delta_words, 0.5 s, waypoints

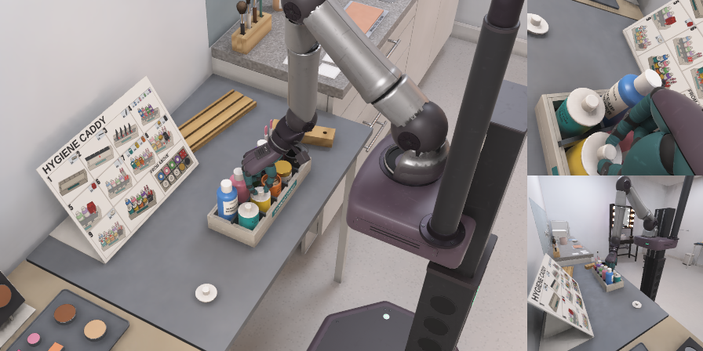R -19 1251 1191, -1 100 -1, -96 -1 -27, 7, tips 15 28 124, 16 55 125, 7 45 63, -10 42 56, -22 41 51. Base. Camera 1357, 0 71 71, 100 0 0

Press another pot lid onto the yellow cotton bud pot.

R left 1 down 1 tipaway 0 close 7t501512497i502489496m500500500r500500500l500500500 B500500500
